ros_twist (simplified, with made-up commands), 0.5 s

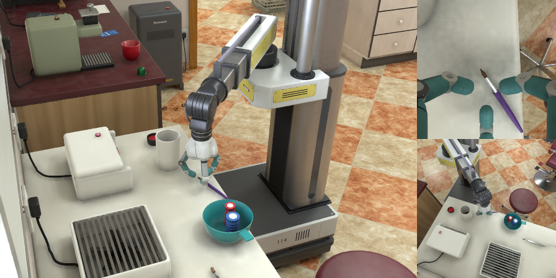R 450 451 17, 0 0 -100, -76 65 1, 35, tips 0 -25 132, 22 12 132, -22 13 132. Camera 883 1576 929, -32 -78 -54, -93 37 1

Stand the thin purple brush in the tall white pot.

twist: {linear: {x: 0.000, y: 0.000, z: -0.020}, angular: {x: 0.00, y: 0.00, z: 0.00}}
gripper: {position: 0.035}
thumb: {thumb_x: 0.000, thumb_y: 0.000, thumb_z: 0.000}
index: {index_x: 0.000, index_y: 0.000, index_z: 0.000}
middle: {middle_x: 0.000, middle_y: 0.000, middle_z: 0.000}
